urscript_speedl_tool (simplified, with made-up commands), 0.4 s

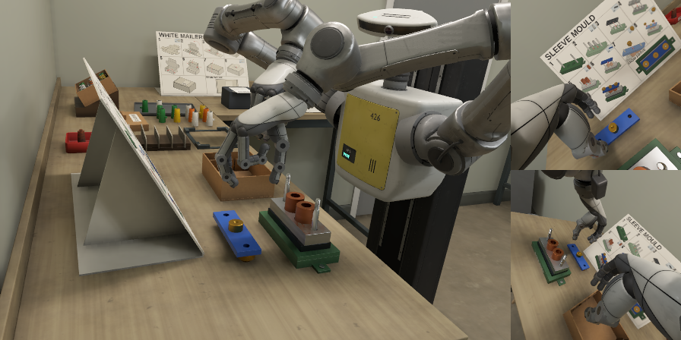R 54 235 877, 0 100 0, -63 0 -78, 42, tips 14 21 134, 26 80 135, 7 80 135, -11 43 71. L 17 258 670, 1 100 0, 97 -1 25, 54, tips 13 -15 134, 26 -85 135, 7 -86 136, -11 -43 71. Base. Camera 388, 3 35 94, 100 -8 0

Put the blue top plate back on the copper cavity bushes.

right: speedl(in_tool([0.000, 0.000, 0.000, 0.00, 0.00, 0.00]), a=5)
right: rq_move(151)
right: set_thumb([0.000, 0.000, 0.000])
right: set_index([0.000, 0.000, 0.000])
right: set_middle([0.000, 0.000, 0.000])
right: set_ring([0.000, 0.000, 0.000])
left: speedl(in_tool([0.013, -0.047, 0.075, 0.00, 0.00, -0.21]), a=5)
left: rq_move(122)
left: set_thumb([0.000, 0.000, 0.000])
left: set_index([0.000, 0.000, 0.000])
left: set_middle([0.000, 0.000, 0.000])
left: set_ring([0.000, 0.000, 0.000])
set_base([0.000, 0.000, 0.000])
